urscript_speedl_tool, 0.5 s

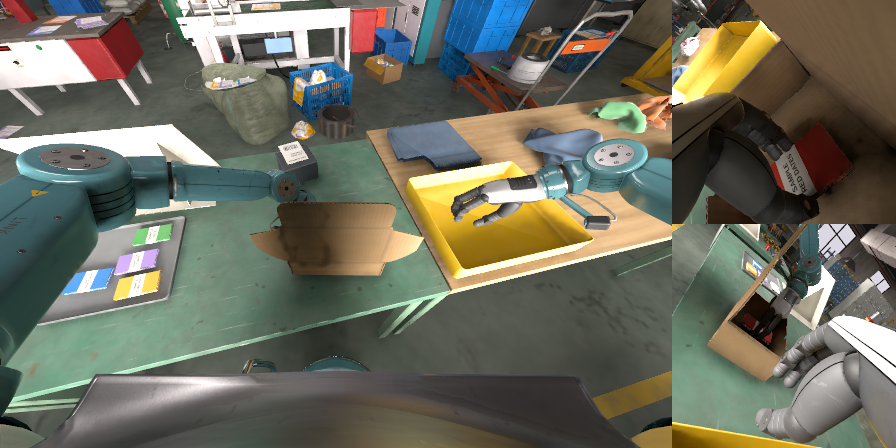R 303 409 307, -26 97 5, -95 -26 18, 35, tips 15 22 124, 21 72 125, 4 72 125. L -16 537 327, 0 100 0, -100 0 2, 50, tips 15 -11 124, 21 -76 125, 4 -76 126. Base. Head 0 54. Camera 1378, 0 81 58, 100 0 0

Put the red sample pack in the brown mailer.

speedl(in_tool([0.000, 0.000, 0.000, 0.00, 0.00, 0.00]), a=5) # right
rq_move(162) # right
set_thumb([0.000, 0.000, 0.000]) # right
set_index([0.000, 0.000, 0.000]) # right
set_middle([0.000, 0.000, 0.000]) # right
speedl(in_tool([0.001, 0.000, 0.036, 0.00, 0.00, 0.00]), a=5) # left
rq_move(119) # left
set_thumb([-0.002, 0.050, 0.008]) # left
set_index([0.001, -0.031, 0.006]) # left
set_middle([-0.001, -0.018, 0.004]) # left
set_base([0.000, 0.000, 0.000])
set_head([0.00, 0.00])
